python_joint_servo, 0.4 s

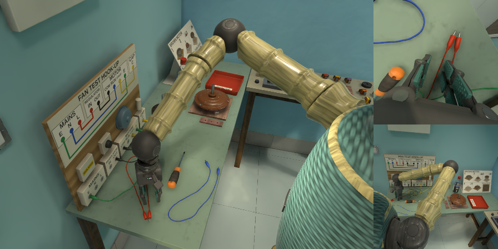R joints 104 24 63 114 -85 -64 -47, 606 43 27, -2 3 -100, 74 68 0, 32. Torso joints 529. Camera 234 492 835, 36 -67 -65, -87 -49 2
arm.servo_j([1.813, 0.411, 1.103, 1.991, -1.483, -1.118, -0.812])
arm.gripper.move(0.032)
torso.move(0.529)

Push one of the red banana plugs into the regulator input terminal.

arm.servo_j([1.807, 0.388, 1.095, 1.973, -1.486, -1.110, -0.771])
